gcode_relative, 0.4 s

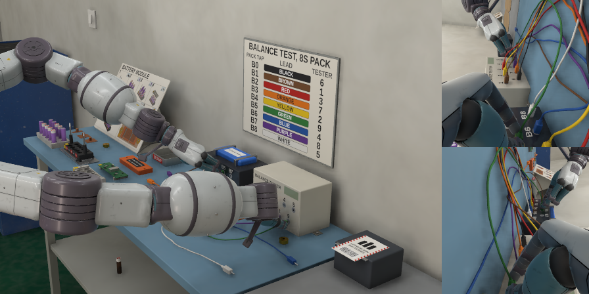R 937 -564 38, 79 3 -62, 1 100 6, 0, tips 21 45 153, 26 71 156, 9 54 89. L 947 -240 82, 78 -7 -62, 1 100 -10, 0, tips 20 -45 152, 24 -72 154, 9 -56 79. Base. Camera -26 -1702 763, 53 78 -32, 83 -56 0

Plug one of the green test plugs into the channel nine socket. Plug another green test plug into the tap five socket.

T1 M100 (thumb) -0.2 1.1 -0.2
T1 M100 (index) -0.3 -0.8 0.2
T1 M100 (middle) 0.0 0.6 -6.2
M100 (base) -0.2 0.0 0.0
